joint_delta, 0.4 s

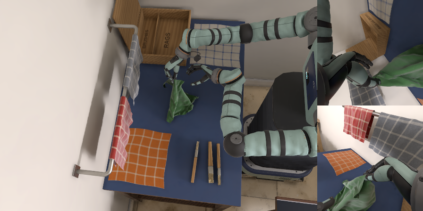R joints 61 20 -17 76 76 -84 45, 634 -33 200, -9 47 -88, 94 34 9, 0, tips 16 36 106, 21 43 106, 4 34 103. L joints 86 29 -82 105 35 -85 44, 555 -51 195, 83 30 -47, -34 94 0, 42, tips 13 -12 105, 18 -66 106, 3 -67 106. Torso joints 237. Base. Camera 519 560 1364, 13 -37 -92, -99 -12 -9

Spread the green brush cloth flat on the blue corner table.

R501501500502501498502501t499518493i496487495m501500499 L507505486483488530500500t500500500i500500500m500500500 T499 B500500500
